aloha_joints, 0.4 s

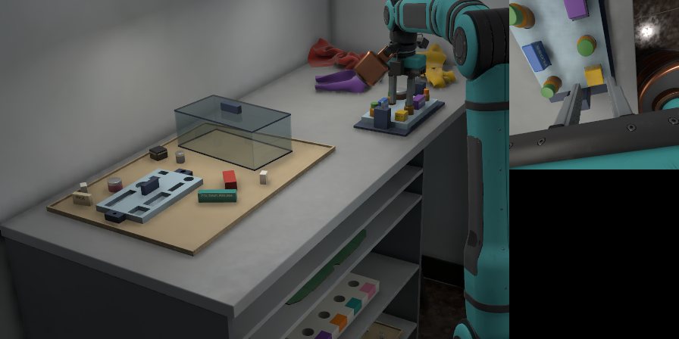R joints 55 8 94 0 78 -140, 451 -551 82, 0 0 -100, -100 8 0, 35. Base. Camera -153 1224 735, 47 -78 -41, -87 -49 -6
[0.956, 0.135, 1.635, 0.004, 1.368, -2.451, 0.32, 0.000, 0.000, 0.000]

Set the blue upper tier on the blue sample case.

[0.820, 0.075, 1.611, 0.003, 1.453, -2.314, 0.32, 0.000, 0.000, 0.000]
